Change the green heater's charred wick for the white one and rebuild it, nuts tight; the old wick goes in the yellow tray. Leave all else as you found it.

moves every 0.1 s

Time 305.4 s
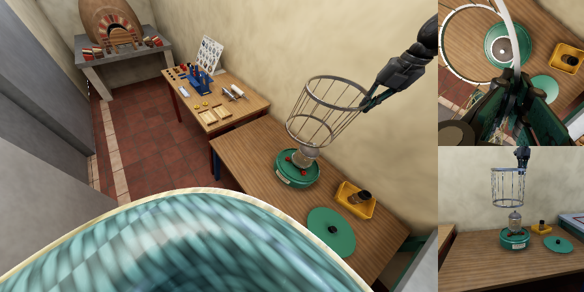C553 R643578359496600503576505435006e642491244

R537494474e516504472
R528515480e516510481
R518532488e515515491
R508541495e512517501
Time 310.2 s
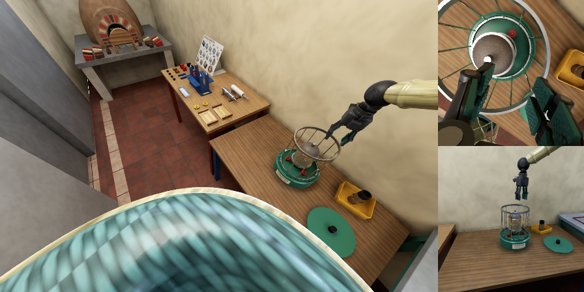C553 R641625362498600501582502442054e649510255

R472498525499495498503e483501528
R479499517499496499500e488501520
R488499509500498499500e493500511
R495500504500499500500
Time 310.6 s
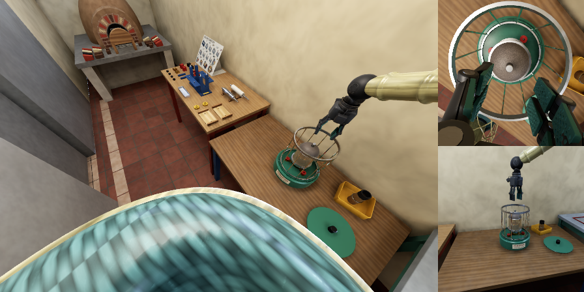C553 R634624369500600500584500446058e643510264

hold
hold
hold
R500490499
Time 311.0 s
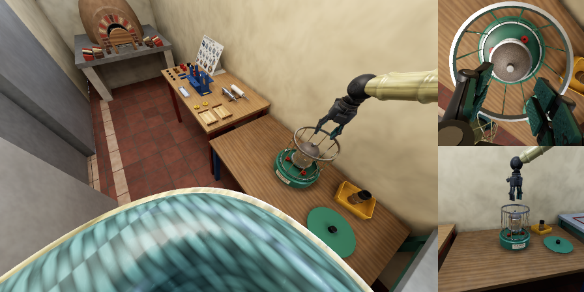C553 R634624369499600500584501446058e643510265

R501480496
R503477485
R507482472e508484471
R510498462e513490468
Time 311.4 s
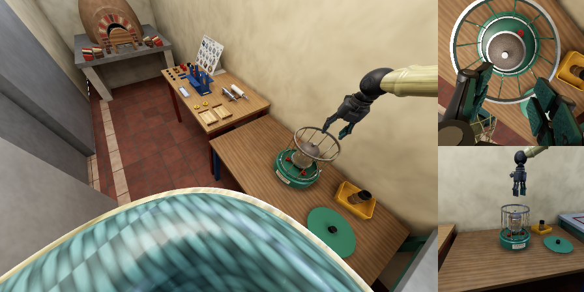C553 R636616361500600501584501446058e645504257

R511516458e515497469
R511526457e516502472
R510527458e515503473
R510526458e513503475
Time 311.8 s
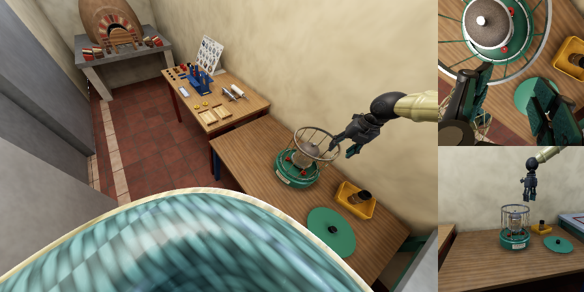C553 R640627342499600500584501446058e651504244

R510527457e513504475
R510527458e512504475
R510527458e512505475
R510526459e511506476
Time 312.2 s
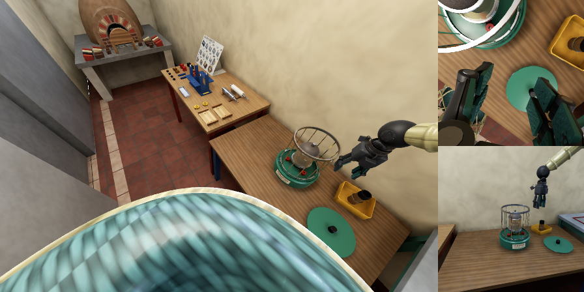C553 R645639323499600501584501446058e657506232

R510526458e510506477
R510526458e510507476
R510526458e510508476
R510527458e510509477
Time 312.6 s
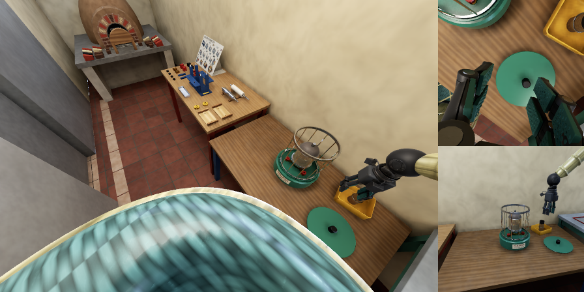C553 R649651304499600500584501446058e662509221

R510528460e509509479
R509532461e509512483
R508534464e509515487
R507538468e509518494
